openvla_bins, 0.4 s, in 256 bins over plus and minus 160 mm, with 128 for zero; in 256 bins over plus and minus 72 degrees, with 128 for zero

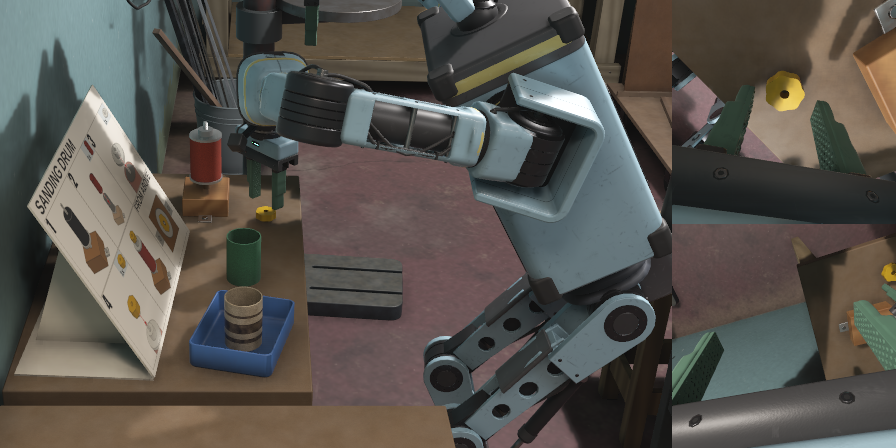R -44 -354 2021, -4 88 47, -1 47 -88, 110. L -121 -49 1946, -3 88 47, -71 -35 61, 48. Camera 929, 4 -88 -47

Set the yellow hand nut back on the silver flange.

128 128 128 128 128 128 255 127 147 138 128 128 128 105
